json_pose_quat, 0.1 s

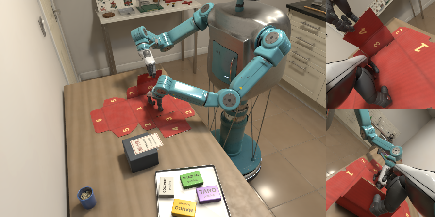R 503 -106 123, 2 12 -99, 16 98 12, 28, tips 16 17 106, 16 77 108, 6 43 74. L 538 -8 -1, 1 -1 -100, -19 98 -1, 29, tips 16 -17 106, 16 -77 107, 6 -44 75. Base. Camera 897 910 769, -31 -72 -62, -90 44 -6
{"right": {"position": [0.503, -0.106, 0.123], "rotation": [0.004, 0.079, 0.995, 0.059], "gripper": 0.028, "thumb": [0.016, 0.017, 0.106], "index": [0.016, 0.077, 0.108], "middle": [0.006, 0.043, 0.074]}, "left": {"position": [0.538, -0.008, -0.001], "rotation": [0.006, -0.094, 0.996, -0.004], "gripper": 0.029, "thumb": [0.016, -0.017, 0.106], "index": [0.016, -0.077, 0.107], "middle": [0.006, -0.044, 0.075]}, "base": [0.000, 0.000, 0.000]}

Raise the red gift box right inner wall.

{"right": {"position": [0.471, -0.127, 0.142], "rotation": [0.004, 0.092, 0.994, 0.059], "thumb": [0.016, 0.016, 0.106], "index": [0.016, 0.077, 0.107], "middle": [0.006, 0.044, 0.075]}, "left": {"position": [0.538, -0.007, -0.012], "rotation": [0.002, -0.094, 0.996, -0.001], "gripper": 0.030, "thumb": [0.017, -0.017, 0.107], "index": [0.015, -0.077, 0.108], "middle": [0.007, -0.044, 0.075]}}
